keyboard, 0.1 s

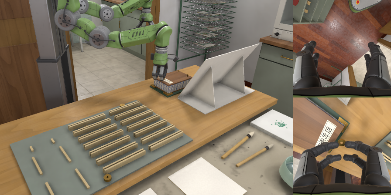R 79 561 1209, -1 100 -1, -30 -1 -95, 12, tips 18 -15 131, 18 14 131, -18 10 129, -18 -10 129. L 4 482 1802, 0 100 0, -95 0 30, 126, tips 19 74 147, 18 -74 147, -18 -74 147, -18 74 147. Base. Camera 651, 1 49 87, 100 -2 0

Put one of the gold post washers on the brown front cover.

R> d15 r1 w25 q2 x12
